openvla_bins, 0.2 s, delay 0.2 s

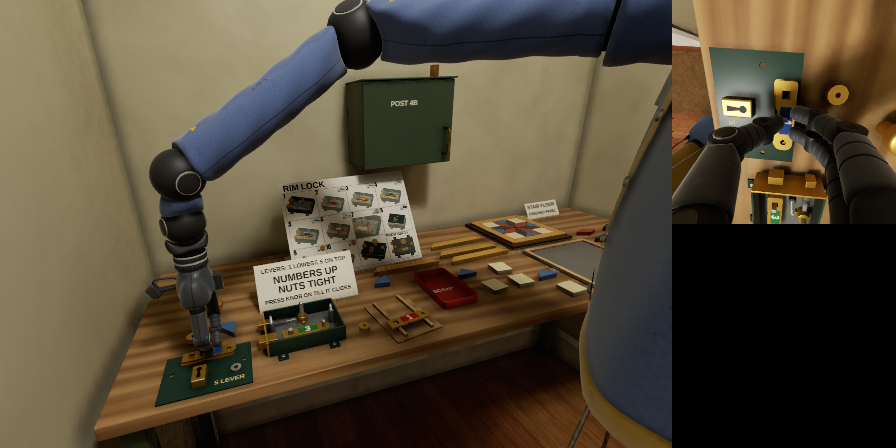R -264 250 689, 6 96 29, -28 -26 93, 6, tips 0 -11 176, 15 17 177, -15 17 177. Base. Camera 484, -5 -94 -34

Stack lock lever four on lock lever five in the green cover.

128 128 128 128 128 128 29 128 119 131 128 133 130 128 133 130 128 128 128
